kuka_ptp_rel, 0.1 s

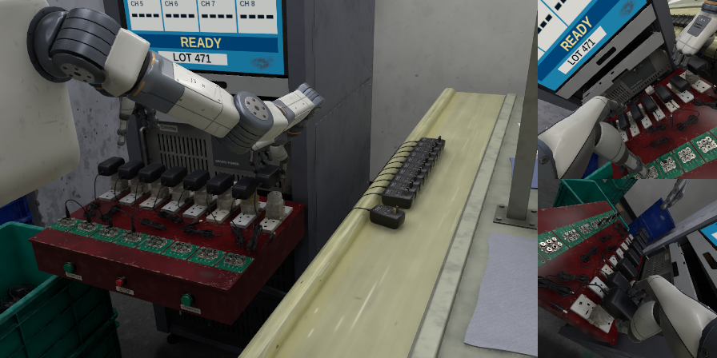R joints 45 32 -33 51 83 -74 -100, 533 -225 791, 26 0 -97, 1 100 0, 34, tips 16 25 124, 21 74 125, 4 73 125, -13 69 121, -28 70 109. L joints 78 31 -93 129 40 -94 97, 384 32 915, 0 0 -100, -100 0 0, 96, tips 15 12 123, 21 -106 124, 4 -106 125, -13 -107 122, -28 -104 102. Torso joints 569. Camera -508 -741 1287, 82 41 -40, 43 -90 -5

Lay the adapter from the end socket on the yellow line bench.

R: PTP_REL {A1 -0.04, A2 0.10, A3 0.01, A4 0.27, A5 0.00, A6 -0.06, A7 0.20}
R: GRIP(19.2)
